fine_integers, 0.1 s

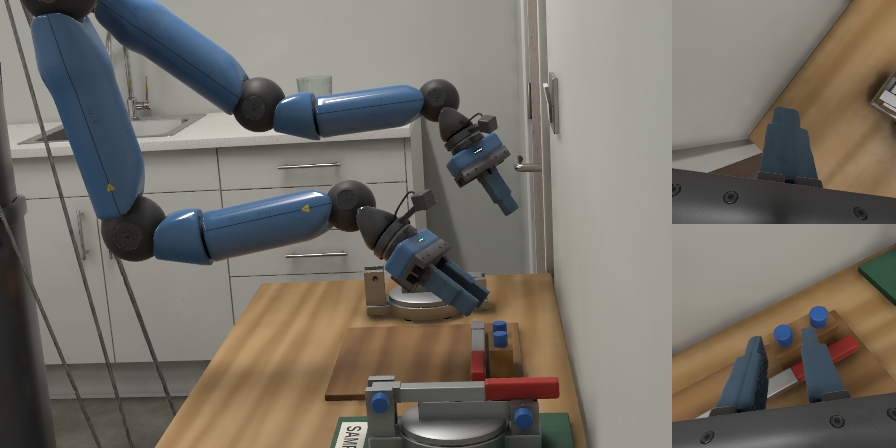R 615 -368 105, 69 -45 -57, -55 -84 0, 32. L 761 7 145, 45 -36 -82, -89 -28 -36, 0. Base. Camera 324 -1852 584, 7 97 -23, 99 -9 -7
61543,-36759,10535,24670,-7308,12837,3174,76082,726,14543,-23243,18856,-9376,0,0,0,0

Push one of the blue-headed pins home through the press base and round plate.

62037,-36939,10196,24670,-7315,12831,3174,76077,719,14554,-23242,18856,-9375,0,-6,-9,-3
